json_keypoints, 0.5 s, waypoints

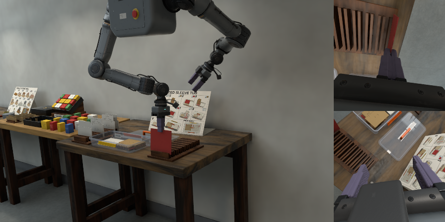R 389 71 1141, -39 56 -74, 53 79 32, 94. L 72 14 955, -11 -2 -99, -98 -14 11, 1. Base. Camera -1108 -1337 1398, 66 73 -19, 73 -68 -6
{"right": {"points": [435.5, 4.0, 1229.6, 359.1, 26.0, 1123.1, 419.3, 115.8, 1159.5]}, "left": {"points": [85.3, 16.7, 1074.0, 61.9, 12.4, 955.9, 82.4, 15.4, 953.6]}, "base": [0.0, 0.0, 0.000]}

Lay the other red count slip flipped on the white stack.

{"right": {"points": [435.6, 4.2, 1229.6, 359.3, 26.2, 1123.2, 419.5, 116.0, 1159.6]}, "left": {"points": [75.4, 112.5, 1119.1, 52.4, 108.5, 1001.0, 72.5, 111.4, 998.7]}}
